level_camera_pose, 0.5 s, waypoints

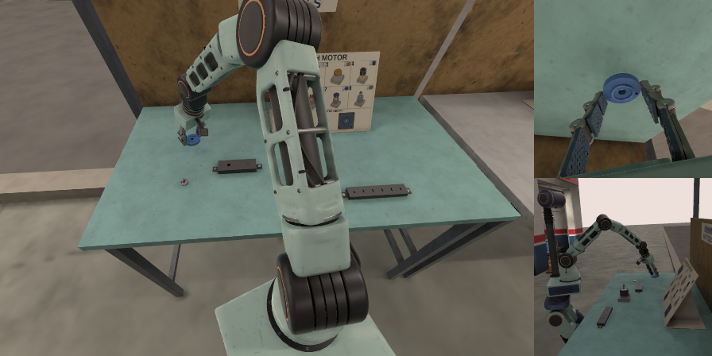R -283 553 646, -33 89 31, -69 0 -73, 57. Camera 624, 0 78 63, 100 0 0
R429638411467589531431500427057

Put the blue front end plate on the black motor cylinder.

R461630398489590543403499476045
